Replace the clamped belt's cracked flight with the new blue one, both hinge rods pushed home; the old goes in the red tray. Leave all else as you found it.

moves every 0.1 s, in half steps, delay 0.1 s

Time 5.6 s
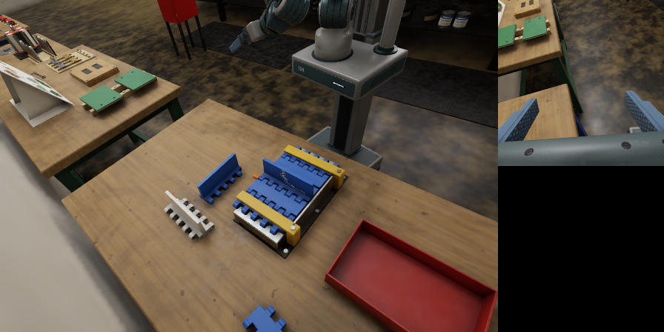C547 R489587466444557560577511562110e558500490

hold
B504500502
B515500505
B531500511
B546501517
B557501521
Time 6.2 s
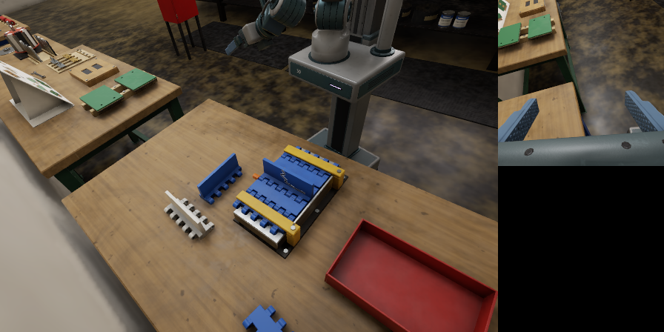C547 R484587459443557559576511564110e554500486

B562501522
B562501520
B557501521
B548501518
B536501513
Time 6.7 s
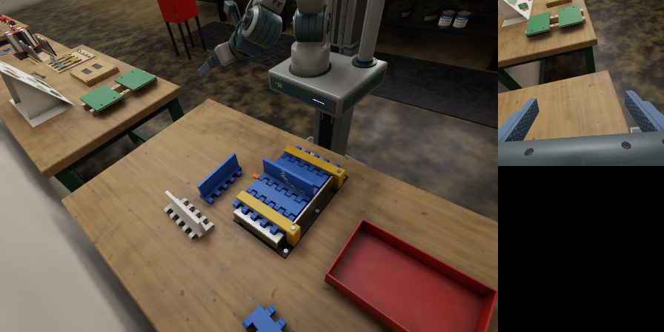C547 R465587433439557554571511569110e534500465

B520500506
hold
hold
hold
hold
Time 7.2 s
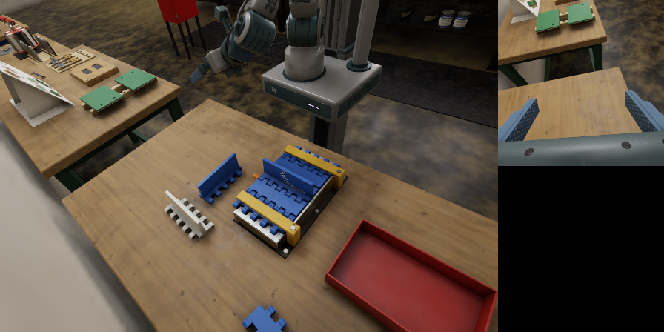C547 R462587427438557553570511570110e528500458

hold
hold
R503508492491508499494
R505520482479516499481
R507534467464528496500
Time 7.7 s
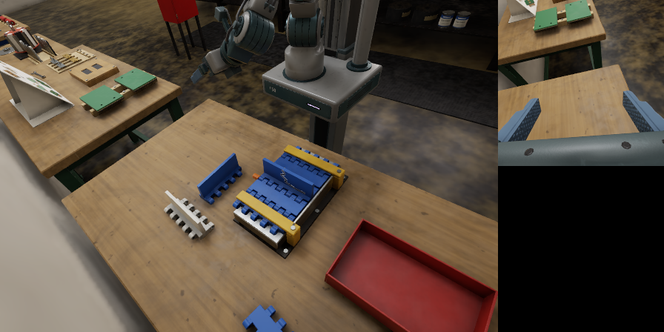C547 R462588426440560553573513567092e528500458

R509544456453538496487
R511552445444546495500
R510556440438550493486
R511556438436552492500
R510556437436552492485
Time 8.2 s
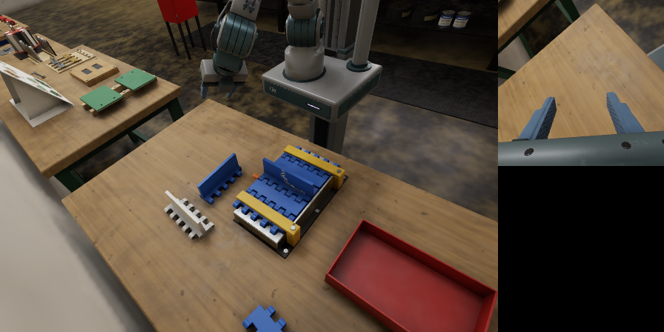C547 R465601413461583539591531526064e524502454

R511554435438552493500
R509552434437550495491
R509552434437550495500
R506550435437550495500
R505546437439548494500
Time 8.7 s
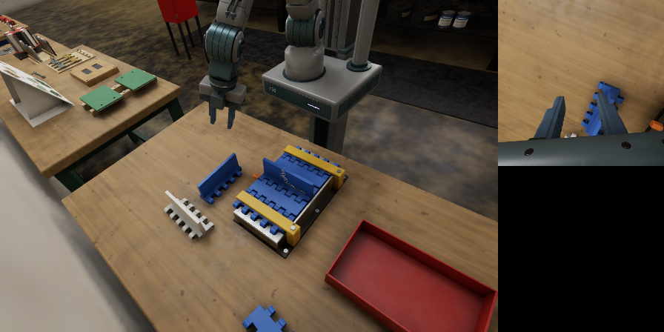C547 R467615395476597498590521462040e520503453

R505540441444544495500
R504530457456534495500
R501522472471522498500
R503512485484512499500
hold
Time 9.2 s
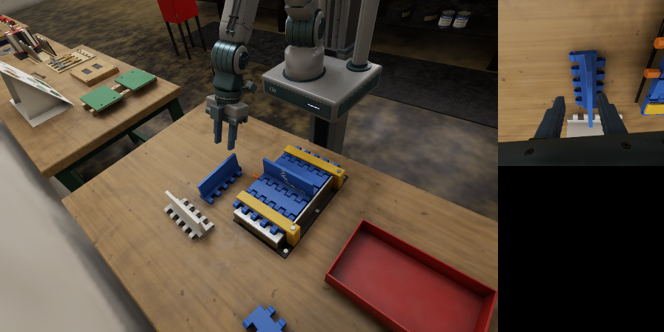C547 R468622385476593473577501436040e518504451

R501500498
hold
hold
hold
R495508490
R487518475
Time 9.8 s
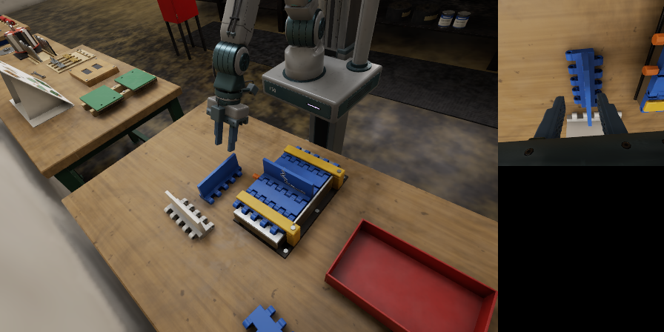C547 R468623384475593472576500435040e518505450

R479534458
R472544451
R473552457
R477554466
R485546479
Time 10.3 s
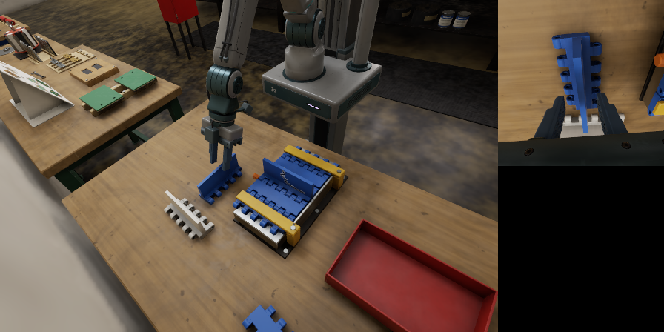C547 R462633375476593472576500435040e512512440

R490536486
R494520494
R497508498
hold
hold
R500500500500500500460
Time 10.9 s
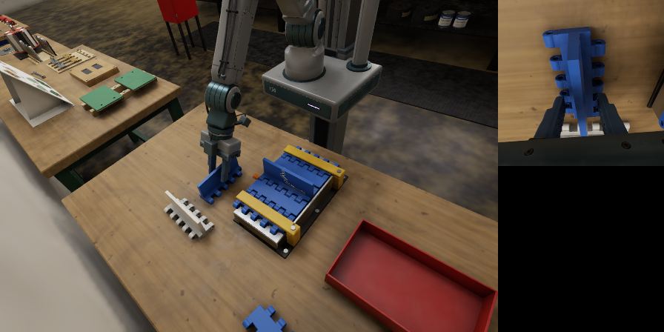C547 R460639372476593472576500435040e508517435

hold
hold
hold
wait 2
R500484500
R498468499500504500500
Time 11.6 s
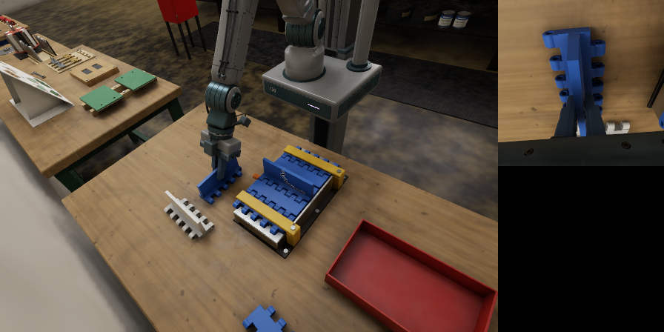C547 R460639372476593472576500435009e508517435

R495462497500522500500
R490468493500540500500
R487478491500554500500
R484486492499560502500
R484492492499564502500
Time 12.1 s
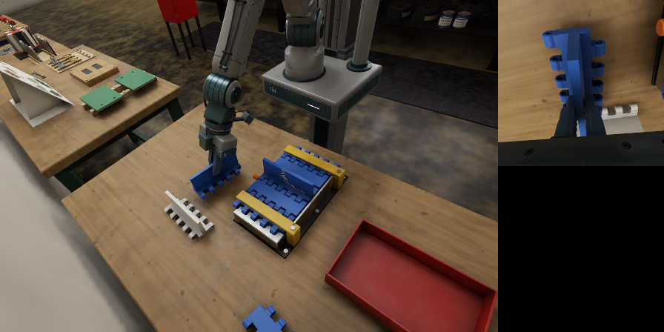C547 R459632371470593479559500419009e517516432

R487496491500564500500
R487496491500564500500
R485498493500562500500
R485498493500562500500
R487500494500562500500
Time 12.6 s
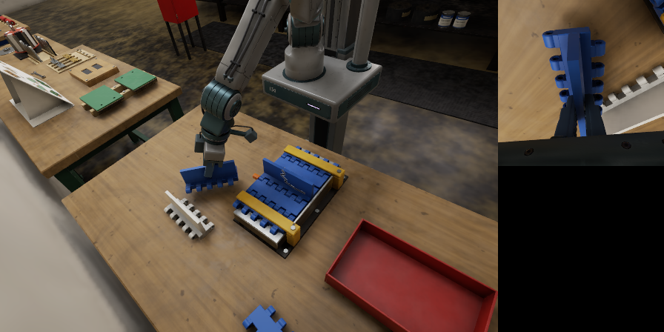C547 R455631369463593498506500400009e529525419

R488500492499562502500
R488502492499562502500
R491504492500562500500
R490508493500558500500
R492520495500544500500
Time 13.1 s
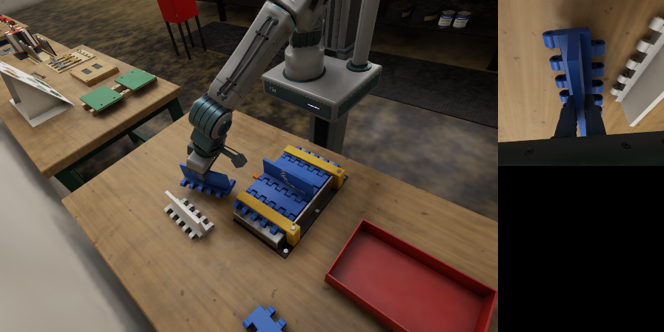C547 R452632367467593518453500412009e530537409

R495532497500530500500
R498530499
R500522500
R502512501
R500510500500500500523
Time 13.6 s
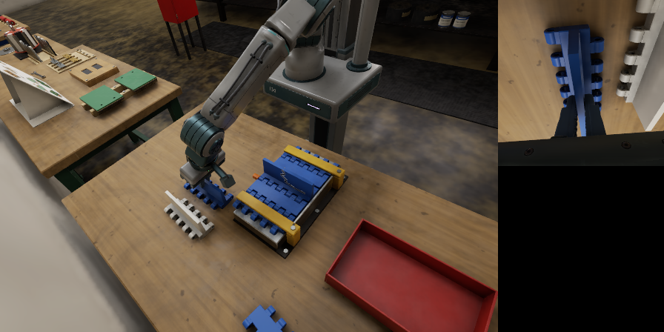C547 R450638367472593525434500425009e527546405

R500506500
hold
hold
hold
hold
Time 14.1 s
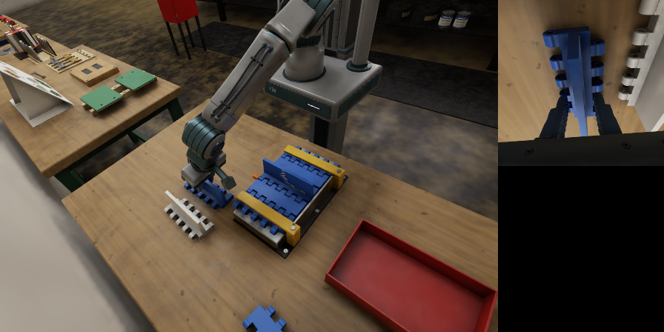C547 R451639367472593525434500425032e527547404

R505484496
R510462492498500499504
R522434488497500498500
R534422491492498495505
R556434510473496487500
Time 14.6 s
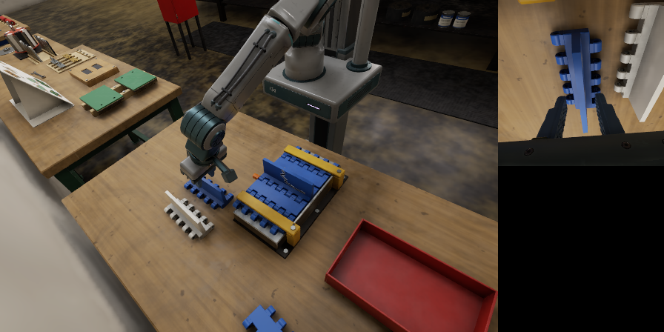C547 R455628365474594522434499425038e530540408

R576460533455492478500
R587480549446490472500
R587490549445488471500
R586496548445488471500
R584494550445490471503e451426628
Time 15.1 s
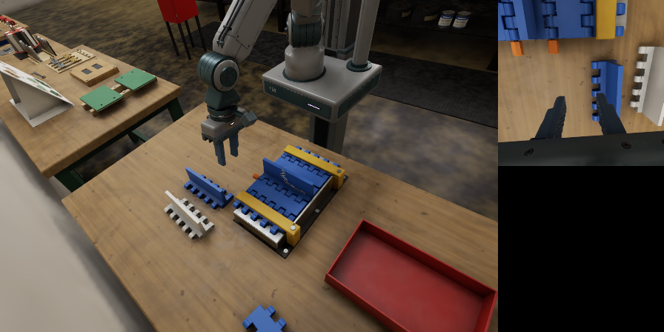C547 R473622373492598482438481423038e530515430

R582490550446490472500e449446615
R575490546450490475500
R558490535460492481500
R540492523473494487500
R521496511484496492500
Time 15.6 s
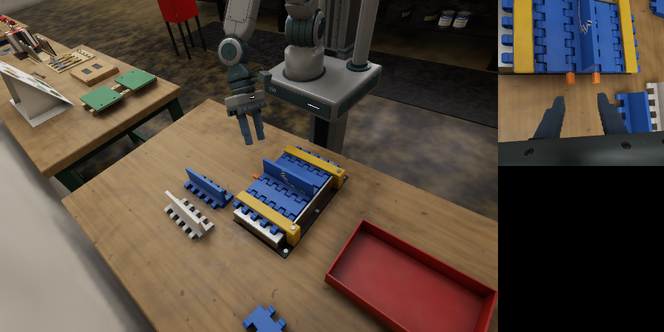C547 R492620384513582445439463430041e520502456

R508500505
hold
hold
hold
R502512494501500498496
R506528487500500500491
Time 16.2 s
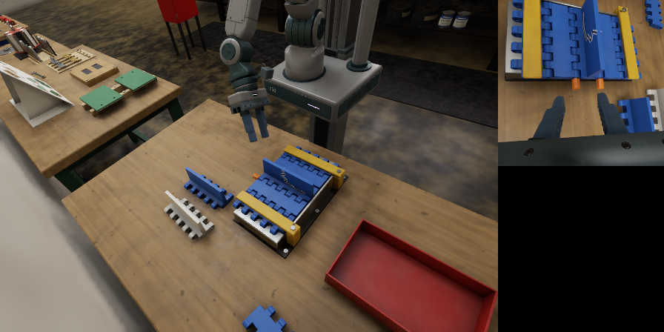C547 R494619385516579441439461431041e519501458

R510546478
R510556473
R508556472
R508550472
R508538477
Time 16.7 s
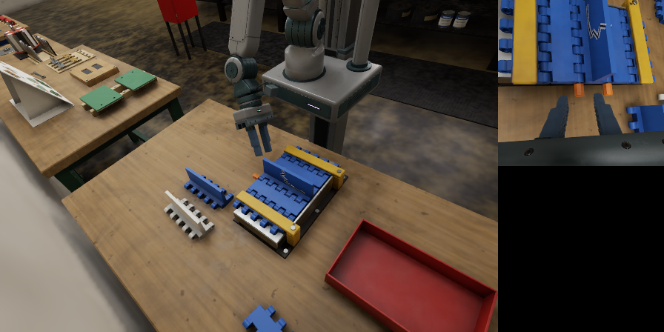C547 R496630380516579441439462431032e513507448

R507528481
R502516489
R500508496
hold
R500500500
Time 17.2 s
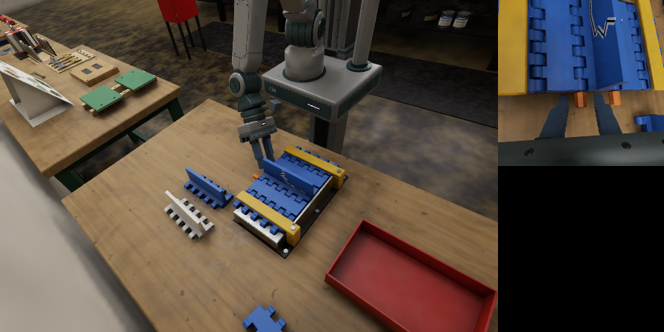C547 R497637376516579441439462431032e511511442

hold
R500500500500500500468
hold
hold
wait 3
R489500510501500498500
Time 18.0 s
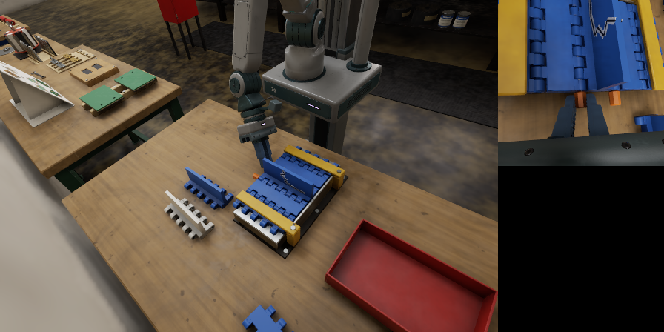C547 R497637376516579441439461431014e511511442

R478500519502500497500
R460500536511500490500
R447498549517500485500
R434500558522500481500
R428500563526502479500
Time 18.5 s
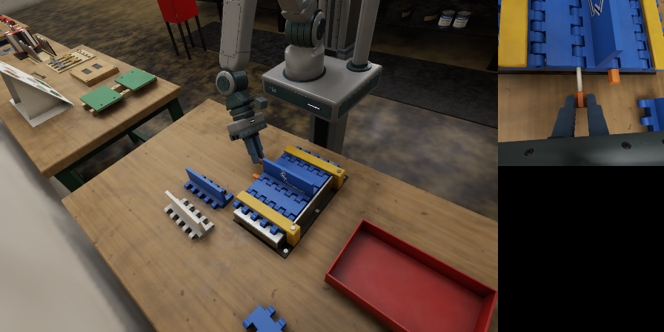C547 R490637383523582447437472428014e507512444

R425500568527502477500e474518488
R425498568527502480500
R430500564521502485500
R436500559514500490500
R447506549508502495500
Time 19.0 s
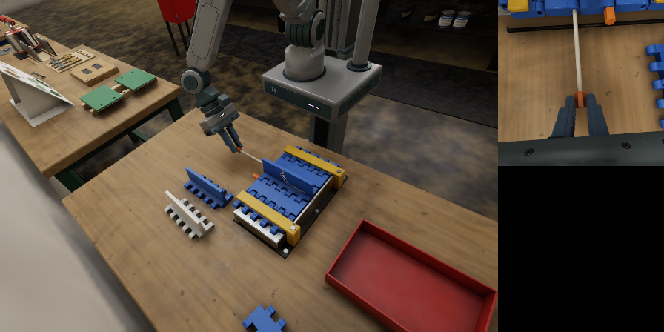C547 R474637397537585464434497425013e500516442

R457516537504500500500
R473532523504500505500
R489546510504500505500
R499542502
R500530500502500501500
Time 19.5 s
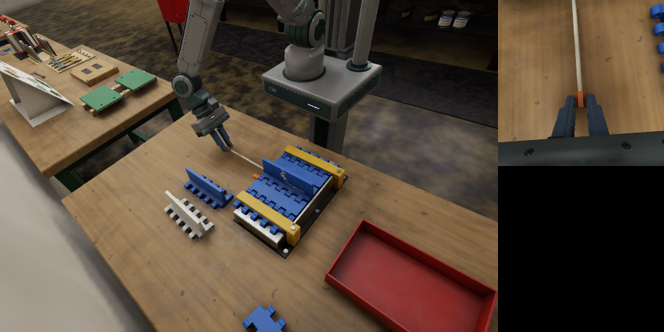C547 R466644404537587467433500425013e494521441

R500514500
R500508500500500500519
hold
hold
hold
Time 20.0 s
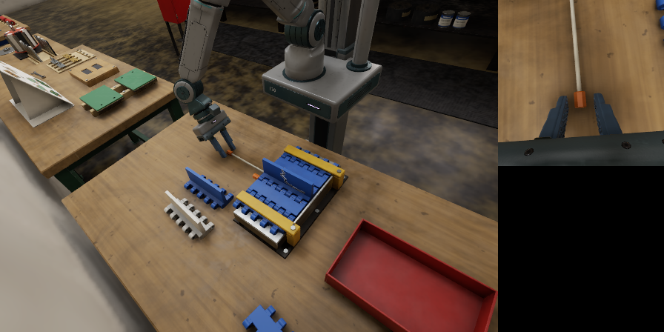C547 R466647404537587467433500425032e492523439

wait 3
R503484495499500502500
R509468487498500503500
R524456463491500506500
R540456438484500511500
R553462418477500516500
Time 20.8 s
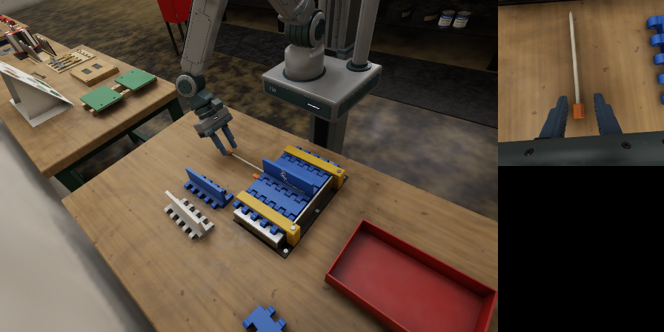C547 R470640397533587462434493426032e498517442

R559468409475500520500
R561474406475500520500
R557480408475500520500e534486498
R549490420479500517500
R538500434485500512500
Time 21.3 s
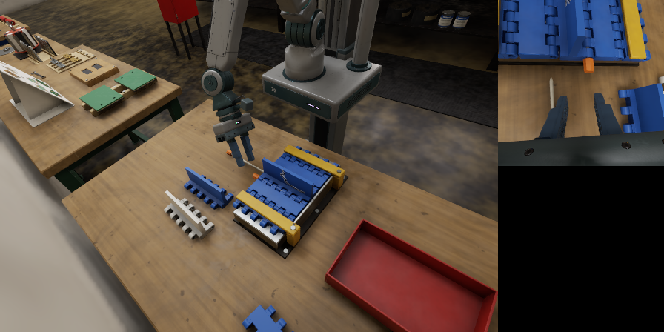C547 R484634376520582446437469429032e506513443

R524512451491500506500
R513518465493500503500
R507516481
R503506492
R500502500
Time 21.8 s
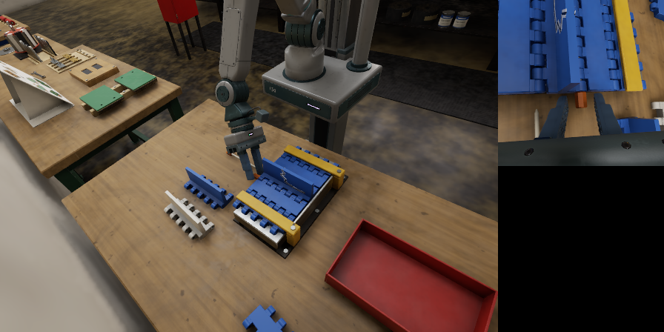C547 R489637367516579441438462431032e507515439

hold
R500500500500500500468
R500500500
hold
hold
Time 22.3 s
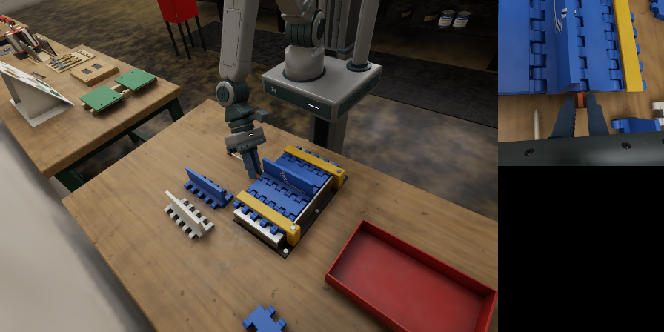C547 R489637366516579441438461431013e506515438

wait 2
R489500510503500499500
R478500519504500498500
R461500534510500492500
R448500547517500485500
R434500558523500479500
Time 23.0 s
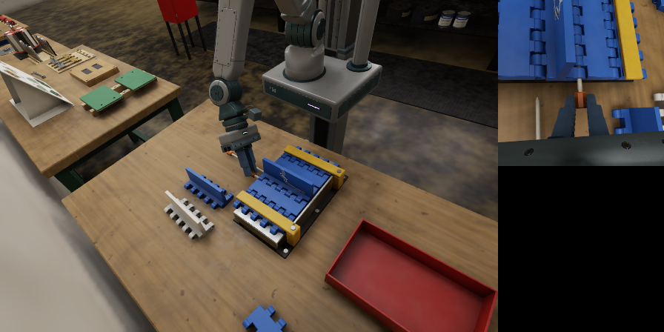C547 R484637371520581444437467430013e505515439

R428498563526500479500
R426498567526500479500
R426498567526502479500
R430500564521502483500e468526491
R437500557514502490500e470522495
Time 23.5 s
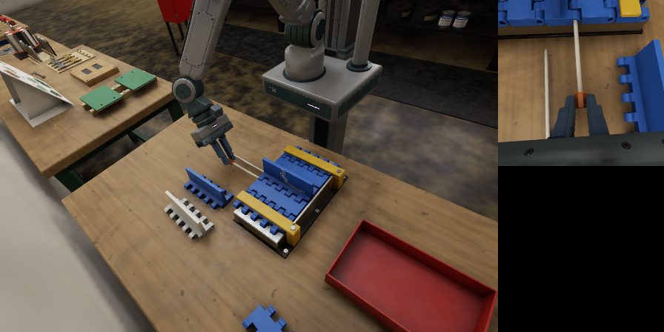C547 R468637385536585462434495425013e498520438

R448506547
R460514536504500500500
R473534523503500502500
R490546508505500503500
R496542502
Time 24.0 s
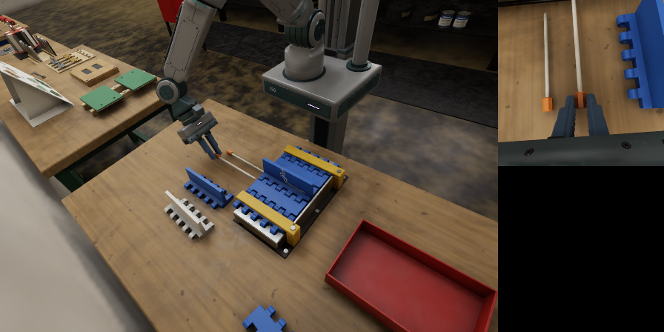C547 R458641395538586466433500425013e491525437

R499528502501500503500
R500516500
R501508498500500500519
hold
R499500502
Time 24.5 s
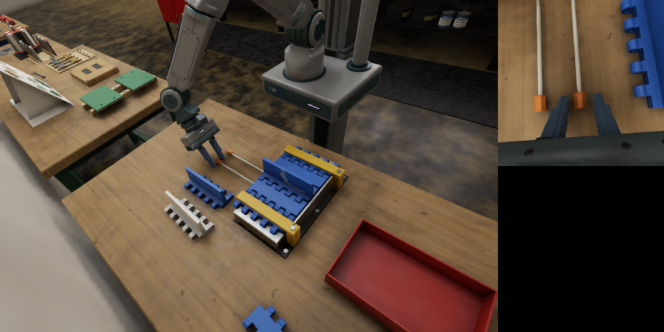C547 R458647394537587467433500425033e489529435

hold
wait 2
R503484499
R508468495
R523448484
R542438472498500499500
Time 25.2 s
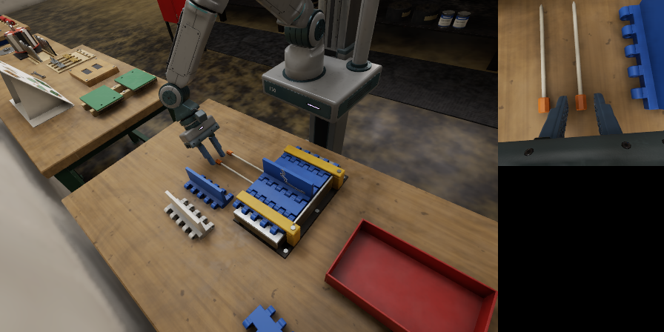C547 R458643394537587467433500425032e490527436

R560438458497500498500
R575448451496500495503
R582456443496500495500
R585460443496500495500
R585462443496500495500
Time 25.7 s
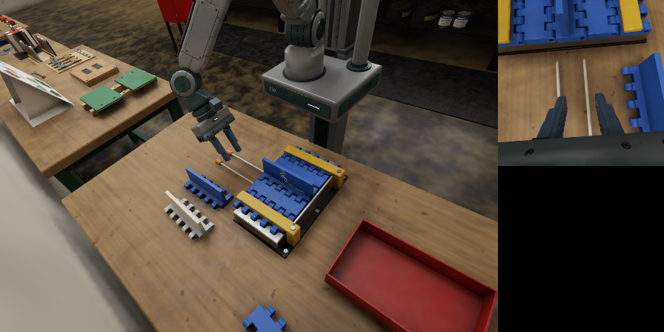C547 R475629382539585465433500426035e502517438

R585466443496500495500
R584474440496500495500
R582482439496500495500e539494487
R575498443
R568512446
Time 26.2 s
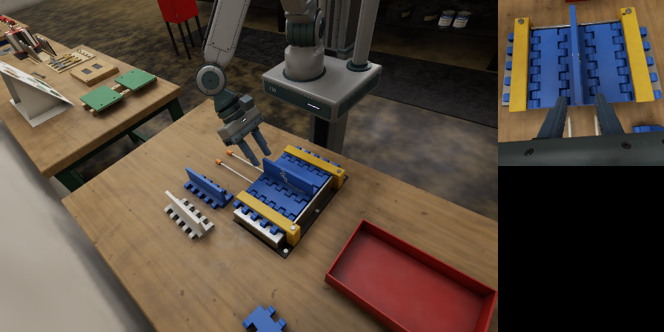C547 R497623367542583462433500426035e513513438

R560526451498500499500
R554532454
R540530464
R528524475
R515512488
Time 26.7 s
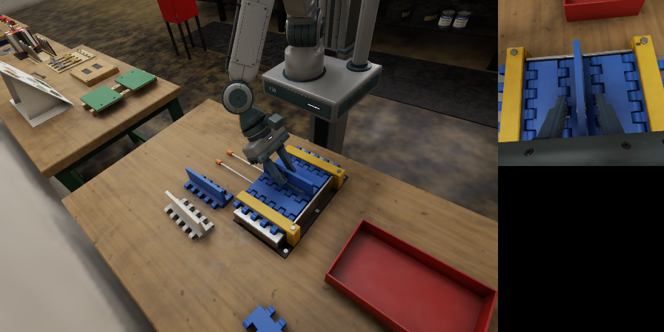C547 R510629356543582462433500425035e517517431

R506506494
hold
hold
R500498500500500500465
hold
hold
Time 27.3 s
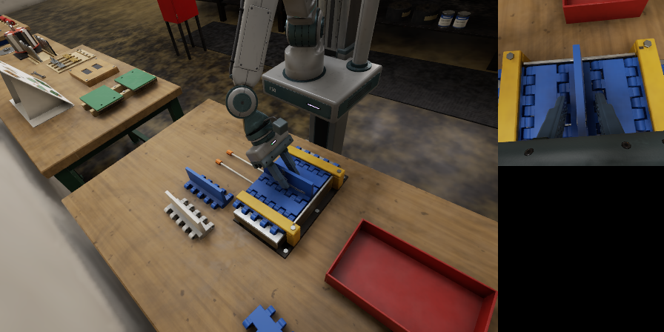C547 R511630355542582462433500426035e518518429

hold
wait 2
R499488502
R499476502
R500462500
R502452497
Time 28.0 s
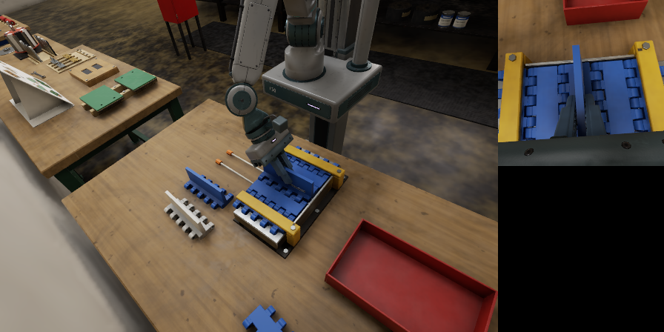C547 R511628355542582462433500425010e519516431

R515432481
R530436465
R553460437
R567482419500502500500
R573498414
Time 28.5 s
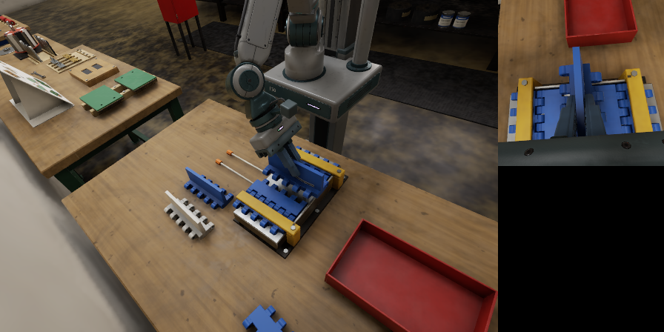C547 R517616348542582462433500426009e524514433

R572502411
R572502411500502500500e540540452
R574502412e543544452
R575504413498504499500e541548451
R571506412
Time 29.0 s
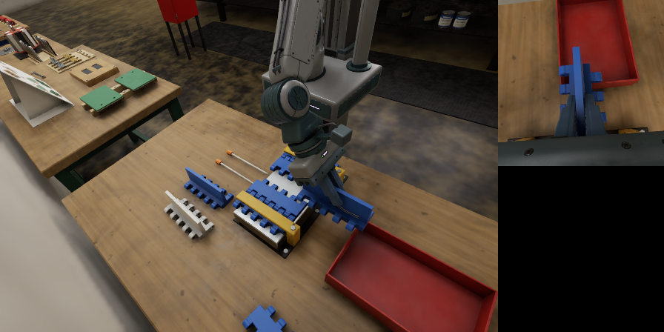C547 R538616323542582462432501427009e535525418

R570512414
R570518414500502500500
R568524417
R563526424499502502500
R547524442
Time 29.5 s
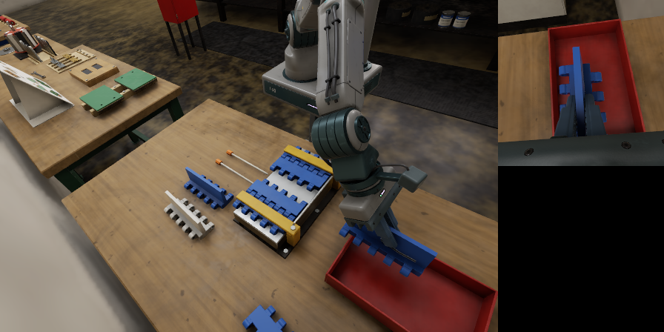C547 R555621302541582461430501428009e544544405

R531516463
R514508483
R505502492
hold
hold
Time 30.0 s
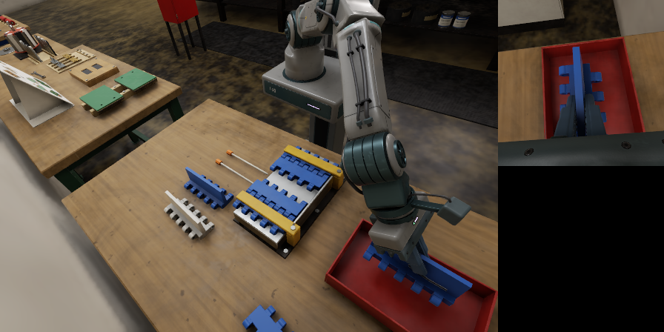C547 R561624294540582460430500429009e546551402

hold
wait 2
R499512502
R499526502
R499546502
R498554499
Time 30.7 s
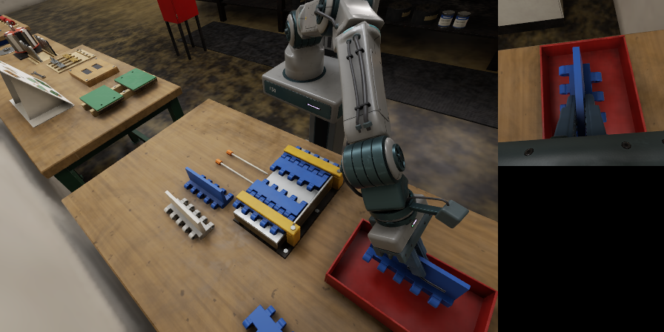C547 R561627294540582460430500429009e545552402

R500554500
R500544500
R499528502
R499518502
R499510502
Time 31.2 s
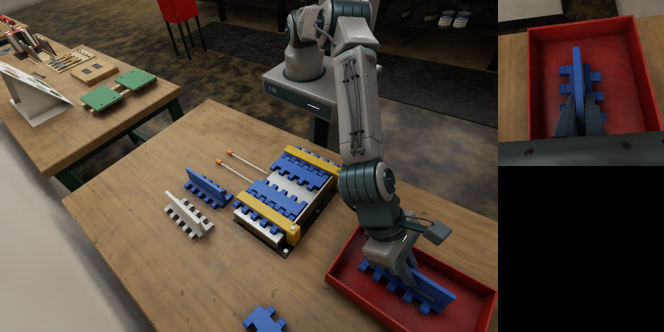C547 R561638294540582460430500429009e545557399

R499512502500500500527
hold
hold
hold
hold
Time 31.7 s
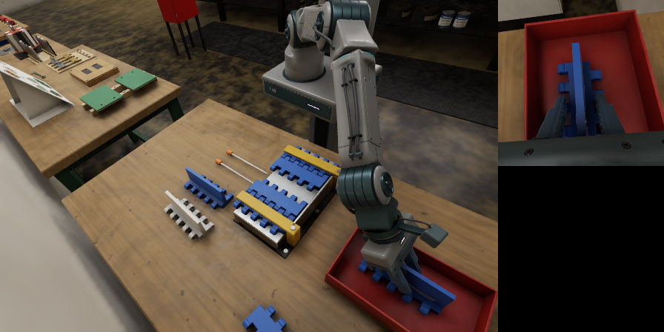C547 R561640294541582460430500429036e544558399

R500498500
hold
hold
hold
R500482500
R499462502
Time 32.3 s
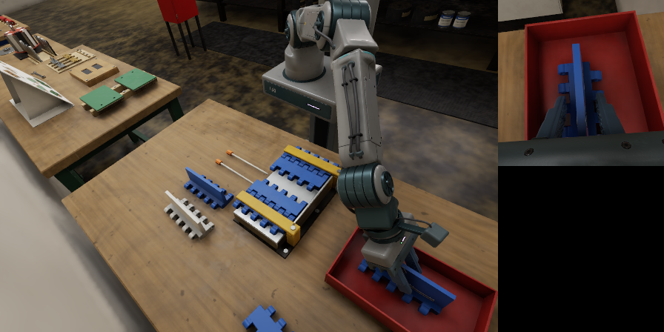C547 R561640294541582460430500429036e544558399

R494432506
R484420514
R455428528
R427452546500500500503e473434530
R408476557
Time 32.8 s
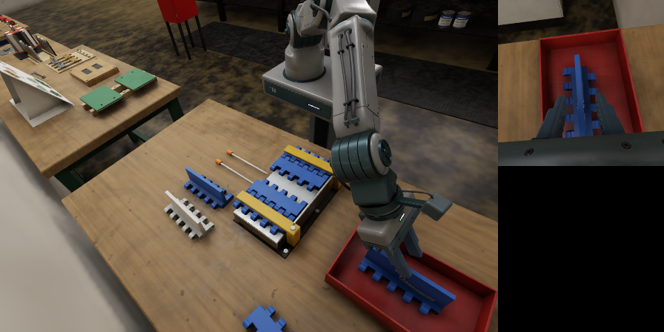C547 R555624298540582460430500429036e543548403

R405490562501498498500
R402500563
R403500561
R405500562
R405500562502498501500
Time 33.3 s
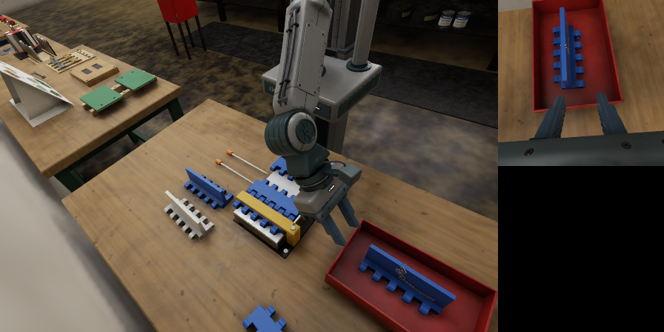C547 R531622314541582460430500428039e531534411

R403502561
R405502562500498500500
R407500563
R405500562500498500500
R405500562e460492522
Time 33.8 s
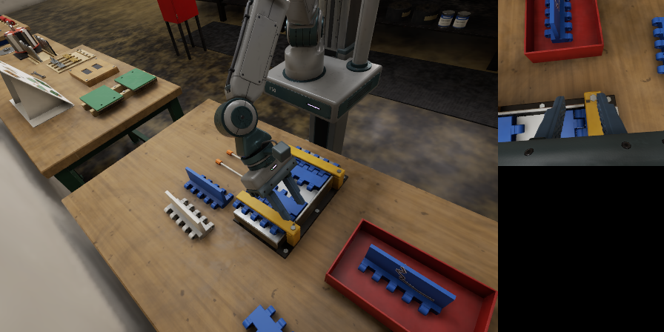C547 R507622330542582461431500427039e519528419

R405502562
R406502561500498500500
R403500561
R405502562
R407502563
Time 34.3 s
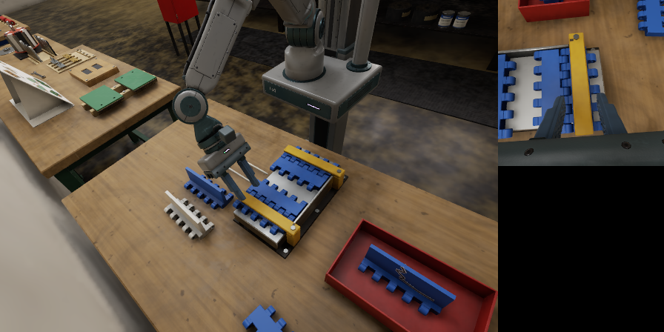C547 R481623347542582461432500426039e505527426

R406506561500498500500
R406506561
R409508560
R416508556
R435506541500498500500
